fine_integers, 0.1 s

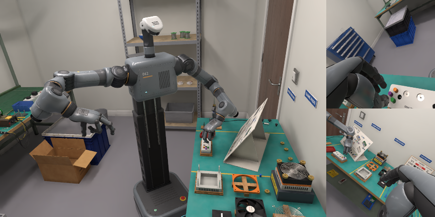R 500 -419 432, -12 15 -98, 43 90 9, 96, tips 17 -13 122, 29 106 123, 6 107 124, -13 40 66. L 361 207 102, 2 -9 -100, -17 98 -9, 13, tips 17 -32 123, 25 -62 125, 6 -62 125, -13 -40 67. Base. Camera 1363 -476 910, -83 34 -44, 41 91 -8
49961,-41896,43241,-6485,-29143,-1824,9600,1680,-1297,12178,2911,10647,12325,560,10714,12439,-1311,4029,6642,36054,20661,10170,-2748,31160,-1451,1283,1709,-3229,12301,2482,-6169,12510,560,-6155,12491,-1307,-3988,6691,0,0,0

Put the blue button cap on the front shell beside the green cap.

50906,-42605,41423,-6514,-29333,-1766,7739,1680,403,12378,2711,9147,12425,560,9514,12439,-1318,4035,6621,36991,22088,11463,-3543,30951,-1669,1263,1702,-3243,12300,2443,-6146,12427,560,-6112,12442,-1309,-3988,6703,4,0,-3
